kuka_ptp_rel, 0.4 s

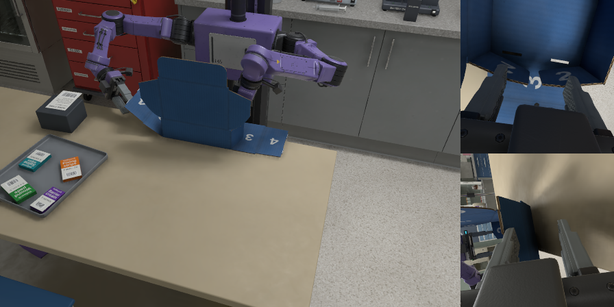R joints 123 78 56 105 -19 -45 26, 564 -250 912, 48 77 -41, 1 -47 -88, 50. L joints 99 40 105 86 -31 -127 6, 539 159 938, 1 -20 -98, -100 -2 0, 71. Torso joints 562. Base. Camera 1616 462 1716, -73 -23 -64, -30 95 0

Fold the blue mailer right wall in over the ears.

R: PTP_REL {A1 3.49, A2 -7.75, A3 -0.06, A4 -1.48, A5 -3.13, A6 2.08, A7 6.70}
R: GRIP(65.0)
L: GRIP(71.8)
